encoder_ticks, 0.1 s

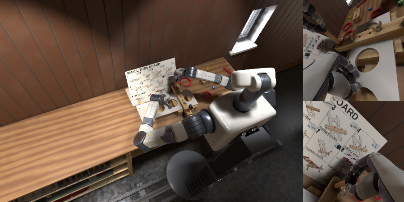R joints 48 18 -62 97 16 -87 60, 579 -26 191, 2 -3 -100, 100 0 2, 14, tips 16 31 124, 24 61 125, 6 60 125, -10 43 56, -22 42 51. L joints 21 39 -44 101 59 -49 -27, 481 115 78, 6 -9 -99, -49 86 -11, 14, tips 14 -32 124, 21 -61 126, 4 -61 125, -13 -62 122, -27 -64 109. Torso joints 830. Base. Camera -200 616 1362, 48 -27 -84, -40 -91 6
2594,2248,1343,3150,2235,1056,2728,14,16,31,124,24,61,125,6,60,125,-10,43,56,-22,42,51,2282,2489,1547,3195,2723,1490,1746,14,14,-32,124,21,-61,126,4,-61,125,-13,-62,122,-27,-64,109,830,0,0,2048

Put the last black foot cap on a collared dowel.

2588,2249,1340,3146,2230,1065,2729,0,17,50,117,22,52,122,6,49,119,-11,43,56,-22,42,51,2279,2485,1545,3188,2725,1496,1742,13,19,-33,124,21,-61,125,4,-61,124,-13,-62,122,-27,-64,109,830,0,0,2048
